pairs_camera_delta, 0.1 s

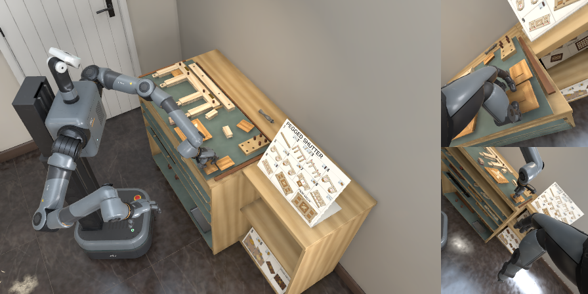R -320 284 1453, 1 65 76, 68 -56 47, 96, tips 17 -13 122, 29 106 123, 6 107 125, -18 107 121. L -61 90 1794, 1 65 76, -75 50 -42, 10, tips 17 -27 108, 26 -64 109, 6 -44 70, -13 -40 62. Base. Camera 2294, 0 -65 -76

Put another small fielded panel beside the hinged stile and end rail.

R: position x=+0 y=-1 z=+0 thumb thumb_x=+0 thumb_y=+0 thumb_z=+0 index index_x=+0 index_y=+0 index_z=+0 middle middle_x=+0 middle_y=+0 middle_z=+0 ring ring_x=+0 ring_y=+0 ring_z=+0 | L: position x=-5 y=-31 z=-20 rotation rx=+0.0 ry=+0.0 rz=-0.1 grip=-10 thumb thumb_x=+1 thumb_y=-6 thumb_z=-2 index index_x=+0 index_y=+7 index_z=-2 middle middle_x=+0 middle_y=+0 middle_z=-3 ring ring_x=+0 ring_y=+0 ring_z=-3 | base forward=+0 left=+0 turn_left=+0.0
